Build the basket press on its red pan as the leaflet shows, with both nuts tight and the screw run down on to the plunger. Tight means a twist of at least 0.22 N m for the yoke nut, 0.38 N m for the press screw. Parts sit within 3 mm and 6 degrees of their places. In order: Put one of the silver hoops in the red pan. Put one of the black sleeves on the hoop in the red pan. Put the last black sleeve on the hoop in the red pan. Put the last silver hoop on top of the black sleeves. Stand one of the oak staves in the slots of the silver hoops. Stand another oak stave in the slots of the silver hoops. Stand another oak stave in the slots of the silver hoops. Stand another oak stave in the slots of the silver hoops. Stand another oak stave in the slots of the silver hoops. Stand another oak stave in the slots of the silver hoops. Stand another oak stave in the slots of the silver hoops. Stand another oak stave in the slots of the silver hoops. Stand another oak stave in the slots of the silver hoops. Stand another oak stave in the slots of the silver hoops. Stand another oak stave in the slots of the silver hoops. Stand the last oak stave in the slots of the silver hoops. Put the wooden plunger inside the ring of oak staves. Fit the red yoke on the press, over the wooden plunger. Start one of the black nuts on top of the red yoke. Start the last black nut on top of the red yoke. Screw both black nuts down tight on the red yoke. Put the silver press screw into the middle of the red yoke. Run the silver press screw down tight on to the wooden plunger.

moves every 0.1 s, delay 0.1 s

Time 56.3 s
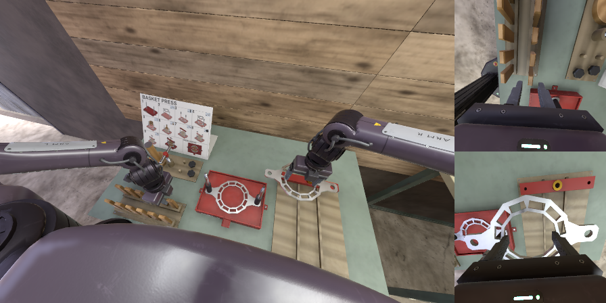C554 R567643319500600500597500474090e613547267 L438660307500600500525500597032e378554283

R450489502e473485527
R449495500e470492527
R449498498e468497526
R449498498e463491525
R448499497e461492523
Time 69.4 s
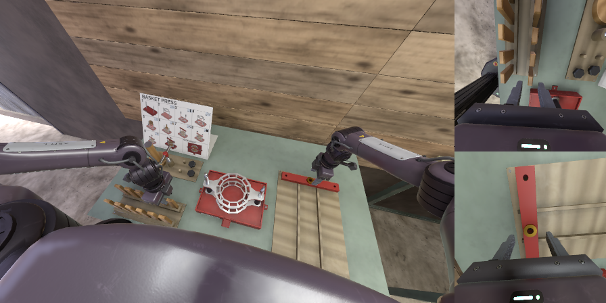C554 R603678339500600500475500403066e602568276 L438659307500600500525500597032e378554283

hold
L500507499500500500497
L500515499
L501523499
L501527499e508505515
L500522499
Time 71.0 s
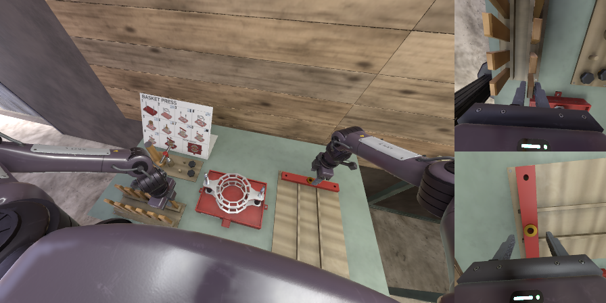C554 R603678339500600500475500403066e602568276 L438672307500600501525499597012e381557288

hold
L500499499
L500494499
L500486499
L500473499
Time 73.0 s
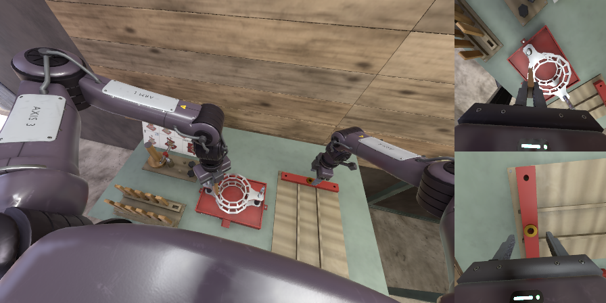C554 R603678338500600500475500403066e601568276 L489638314500600500587501549011e419542320

L540490506501518500500e541488507
L540490505500518500500e539493505
L540490505500518499500e537492502
L537492505500517499500
L531495504500515500500
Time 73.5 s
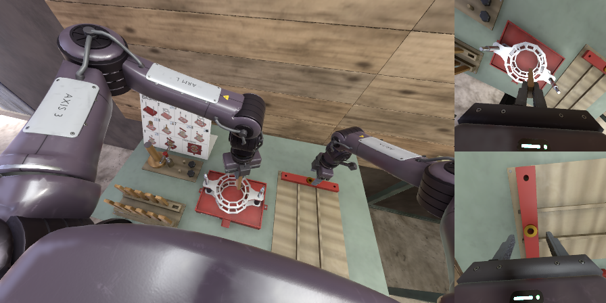C554 R603678338500600500475500403066e601568276 L512632318500600500599500516011e442535324

L524499503500511500500
L514504501500507499500
L505507500
L500505500
L499502500
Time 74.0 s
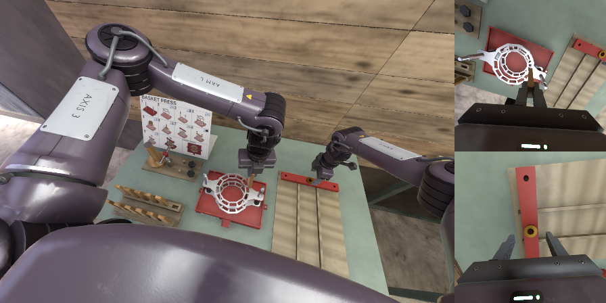C554 R603678339500600500475500403066e601568276 L521632319500600500600500501011e453535323

hold
L499501499500501500500
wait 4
L498500499
hold
L498500499
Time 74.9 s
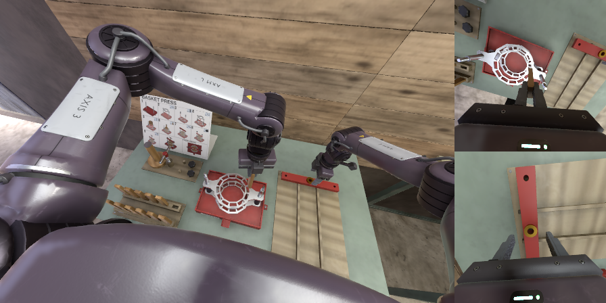C554 R603678338500600500475500403066e601568276 L521633319500600500600500500011e453535323

hold
hold
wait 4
L498506500
L498512500500499500500
L498519500
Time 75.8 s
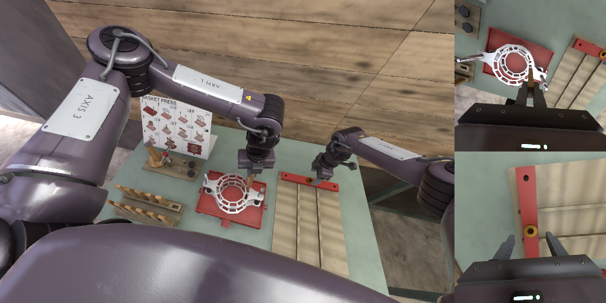C554 R603678339500600500475500403066e601568276 L521634319500600500600500500011e453536323

L499523500
L499523500
L499522499
L499525499
L499530499e508514500
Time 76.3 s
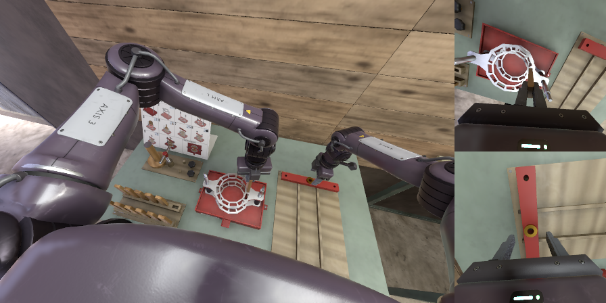C554 R603678338500600500475500403066e601568276 L521646320500600500600500501011e455542324

L498534499
L498534499
L498529499
L498523500
L499516500
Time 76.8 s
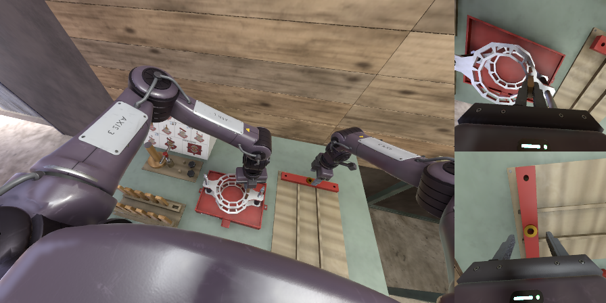C554 R603679338500600500475500403066e601568276 L521663319500600500600500501011e458552324

L499510500
L499505500
hold
hold
L498501500500500500519
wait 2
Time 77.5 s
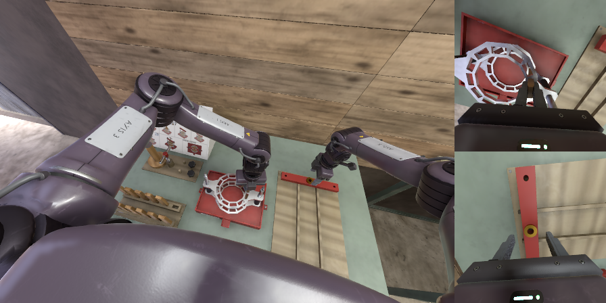C554 R603678339500600500475500403066e601568276 L521667320500600499600500501011e460556324

hold
hold
hold
L500497498
L500491498
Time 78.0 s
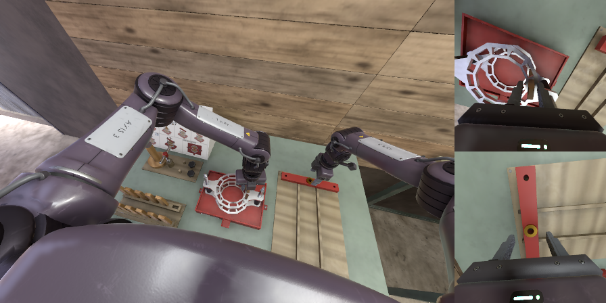C554 R603679338500600500475500403066e601568276 L520667320500600500600500501030e460556323

L499481499
L498470499
L492467496500497500500
L481474493500492500500e478481503
L471485490500488500500
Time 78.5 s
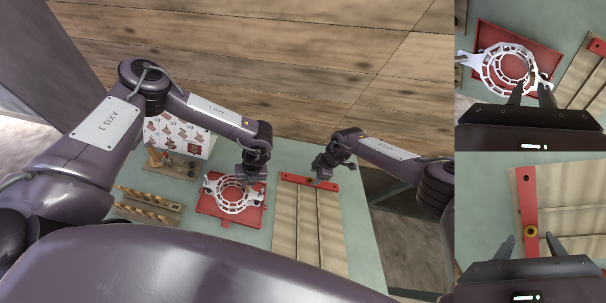C554 R603679338499600500475500403066e601568276 L518653319500600500600500504030e455549324

L462494487500485500500
L457500486500482500500
L455504485500481500500
L456505484500482500500
L457504484500482500500e463502493
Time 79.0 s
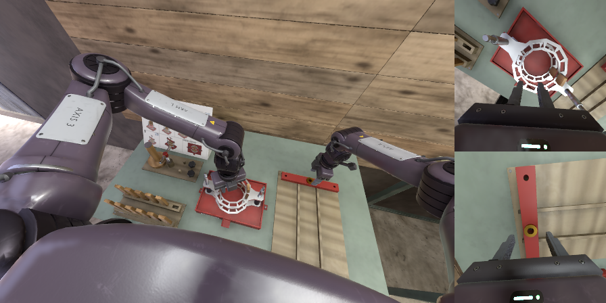C554 R603678338500600500475500403066e601568276 L497651312501600500594499535030e436547324

L457504485500482501500e462499490
L457504485500482501500
L457504485500482500500
L457504485500482500500
L456505484500481500500e451509471
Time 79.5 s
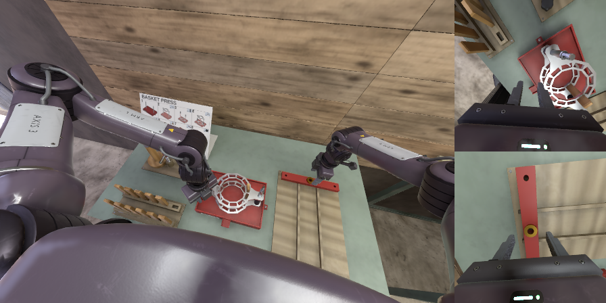C554 R603678339500600500475500403066e602568275 L474652304500600500576500565030e413547318

L457505484500481500500e449512464
L457505485500482501500e451513458
L456504485500482501500
L458504485500482500500
L460505485500483500500
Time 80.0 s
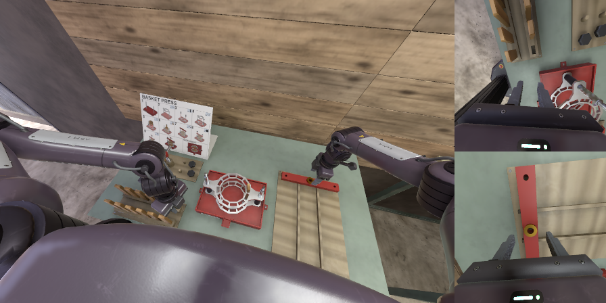C554 R603678339500600500475500403066e602568276 L450654296500600500548500588030e386553296

L464505487500485501500
L470507489500487501500
L479509492500491500500
L489510496500495500500
L496508498
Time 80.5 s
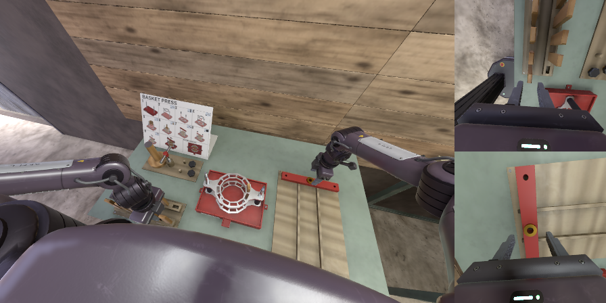C554 R603678339500600500475500403066e602568276 L434658291500600500526500597030e373552270

hold
hold
L500501499
hold
hold
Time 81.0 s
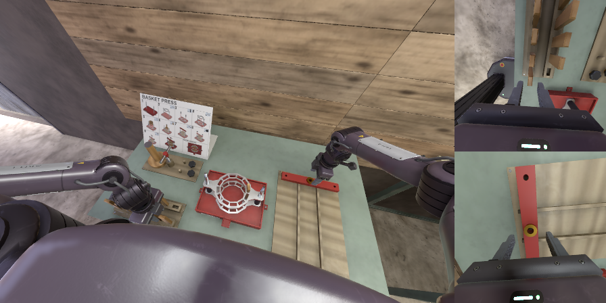C554 R603678339500600500475500403066e602568276 L434659291500600500525500597030e373552269

hold
R500501499
hold
L502501499
hold
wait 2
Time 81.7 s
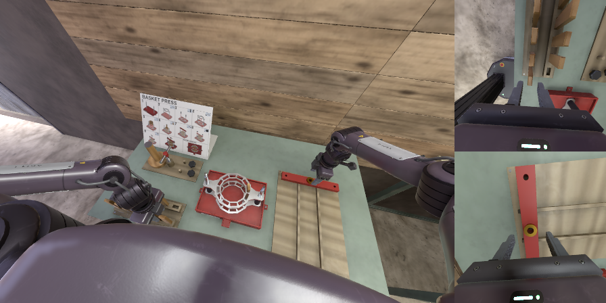C554 R603678339500600500475500403066e602568276 L434659291500600500525500597030e373553270

L501507498
L502515498
L502523499
L501527499
L500522499
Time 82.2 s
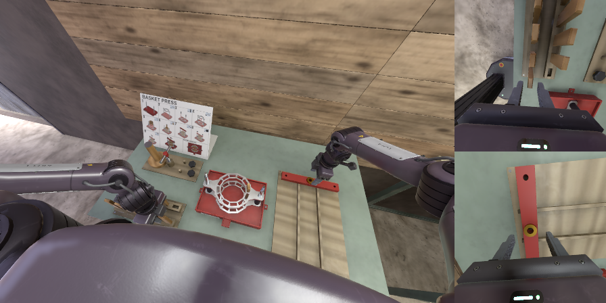C554 R603678339500600500475500403066e602568276 L435665291499600500525500597030e374554275

L500514499e502506504
L500507499501500499500e500504499
hold
hold
L500500498
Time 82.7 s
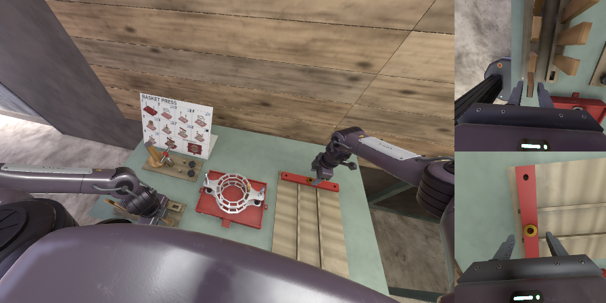C554 R603678339500600500475500403066e602568276 L435672291500600501525499597030e376556278

L500500499500500500470
L500501499
hold
hold
hold
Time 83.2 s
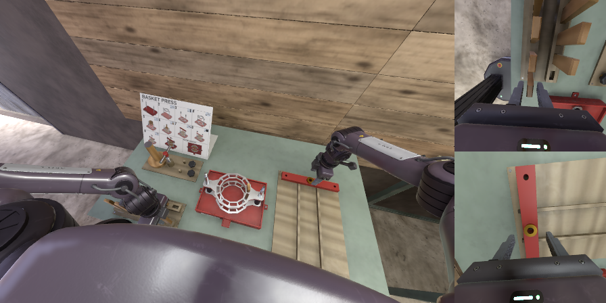C554 R603678339500600500475500403066e602568276 L435672291500600501525499597020e376555278

hold
L500500499
L500494499
L501487499
L501476499
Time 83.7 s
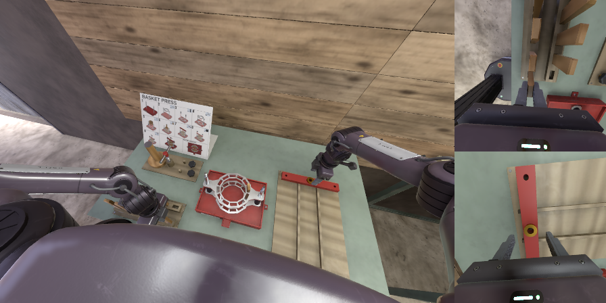C554 R603678339500600500475500403066e602568276 L435670291500600500525499597011e375555277

L501466499500501500500
L506462500500504500500
L514464502500508501500
L528471506500517501500
L541479510500526501500
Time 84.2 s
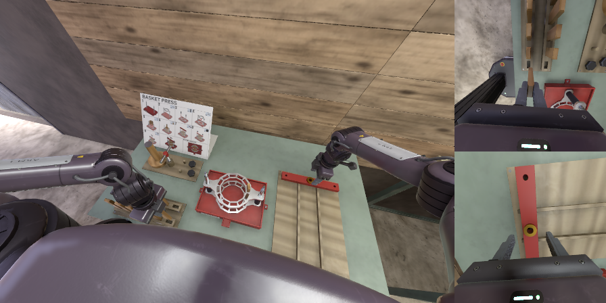C554 R603678339500600500475500403066e602568277 L439651292500600501535499594011e373552272

L548484511500529501500
L550487511500530500500e545501566
L551488510500531500500e552490562
Re498499502 L550488509500531500500e558477554
L549488510500531500500e560469544
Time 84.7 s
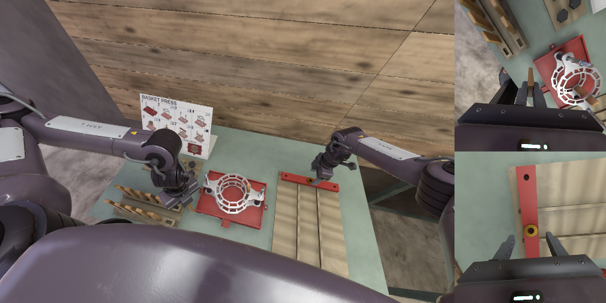C554 R603678339500600500475500403066e601568276 L465643298500600501580500560011e394554305

L549488511500530500500e557473533
L550488511500530499500e552479523
L550488511500531499500e552477516
L548488511500531500500e552477510
L548488510500530500500
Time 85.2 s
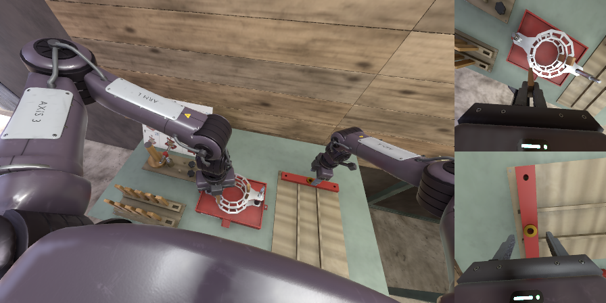C554 R603678338500600500475500403066e601568276 L493636305500600501600500506011e425539322

L547489510500529500500
L544490510500527499500
L536494508500523499500
L528499506500518499500
L516504504500511499500
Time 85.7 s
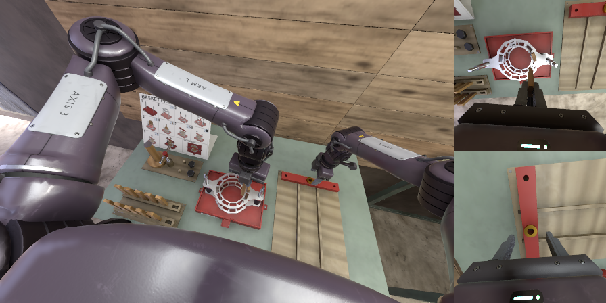C554 R603678339500600500475500403066e601568276 L516630310500600500590500457011e448533323

L506507501500505500500
L500505500
hold
hold
hold
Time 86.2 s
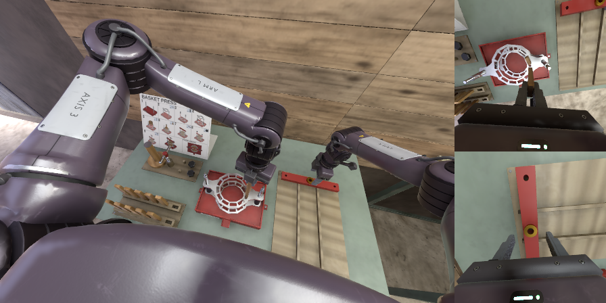C554 R603678339500600500475500403066e601568276 L519632311500600500587500450011e453534323

hold
hold
L498500499
L497500499
hold
L498501499
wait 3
